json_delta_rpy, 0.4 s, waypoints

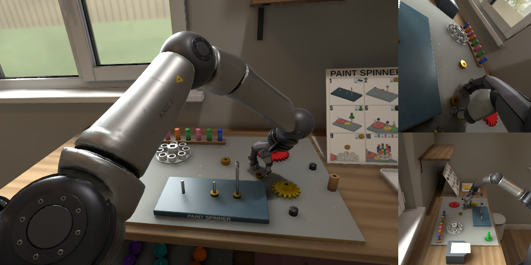R 354 -561 36, 0 0 -100, 99 14 0, 31, tips 13 18 105, 20 61 106, 5 61 105, -8 34 55. Base. Camera -146 -245 435, 87 -25 -43, -30 -95 -6

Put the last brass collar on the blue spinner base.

{"arm": {"position": {"x": 1.0, "y": 2.8, "z": -12.8}, "rotation": {"roll": 0.0, "pitch": -0.1, "yaw": 0.0}, "grip": 0.36, "thumb": {"thumb_x": 0.0, "thumb_y": 1.1, "thumb_z": 0.0}, "index": {"index_x": 0.0, "index_y": -1.1, "index_z": 0.0}, "middle": {"middle_x": 0.0, "middle_y": -2.0, "middle_z": -0.5}, "ring": {"ring_x": 0.0, "ring_y": 0.0, "ring_z": 0.9}}}
